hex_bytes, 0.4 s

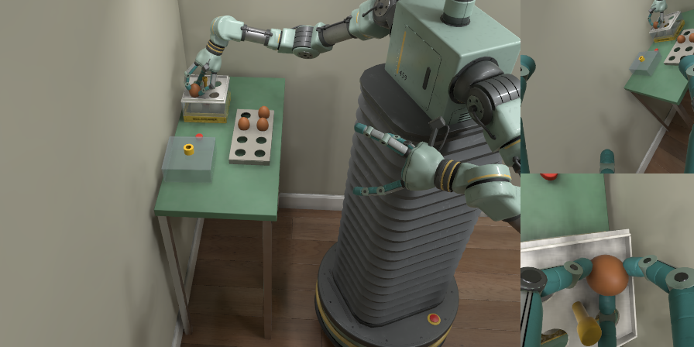R -241 1095 1517, -47 86 -21, -74 -25 63, 35, tips 0 -25 146, 23 13 146, -22 12 146. L 217 734 785, -76 21 61, 64 17 75, 142, tips 0 82 147, 71 -41 147, -71 -41 147. Base. Camera 1217, -1 71 70, 100 1 0

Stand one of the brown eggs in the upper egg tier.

8147F2803800800800DC8800800800800800800800800800800800800800800800000800800800800800800800800800800800800
